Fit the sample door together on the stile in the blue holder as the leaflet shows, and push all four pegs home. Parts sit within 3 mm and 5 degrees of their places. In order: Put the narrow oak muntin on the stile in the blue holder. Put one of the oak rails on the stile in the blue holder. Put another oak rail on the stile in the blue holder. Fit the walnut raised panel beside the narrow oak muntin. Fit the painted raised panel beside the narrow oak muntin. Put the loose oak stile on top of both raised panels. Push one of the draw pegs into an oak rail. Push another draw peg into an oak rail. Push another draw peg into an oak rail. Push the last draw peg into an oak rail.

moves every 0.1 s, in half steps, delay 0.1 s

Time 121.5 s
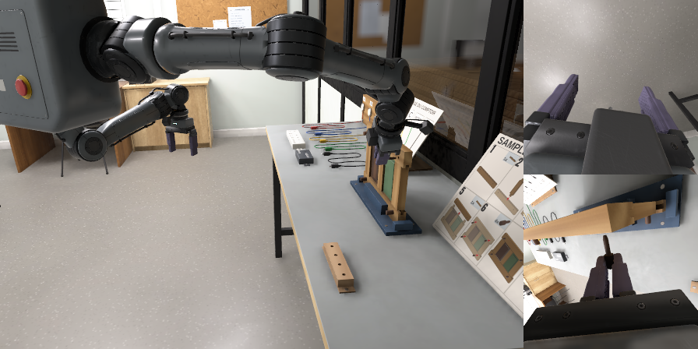C522 R579597511507581558504558419012e515516428 L425621616500600500587500450094e365591553

hold
hold
R504500500500498500500
R510500502499496502500
R510500502
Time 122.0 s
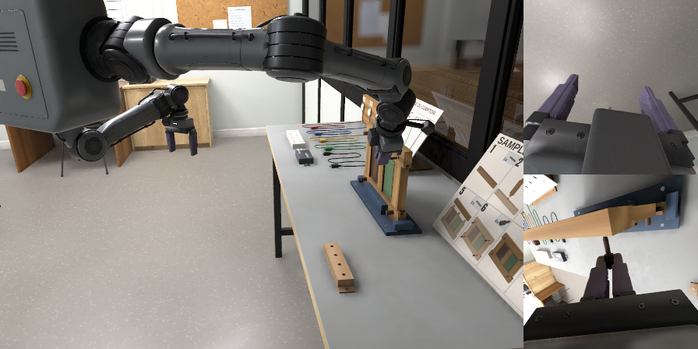C522 R580597511507581558505558419012e515517428 L425621616500600500587500450094e365591553

R510502502
R511500500
R510500502
R512500502
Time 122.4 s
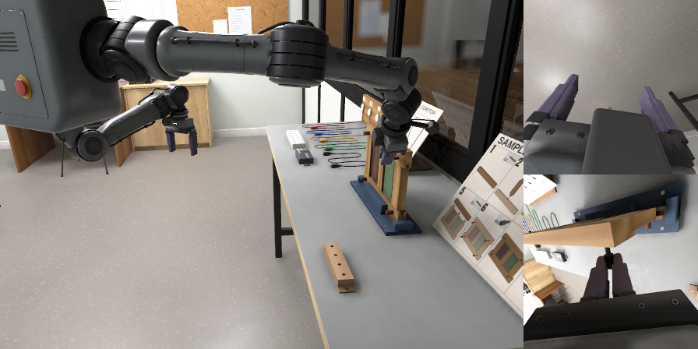C522 R582597511506581558505558419012e517520431 L425621616500600500587500450094e365591553

R511500500
R511500500
R511500500
R510500502
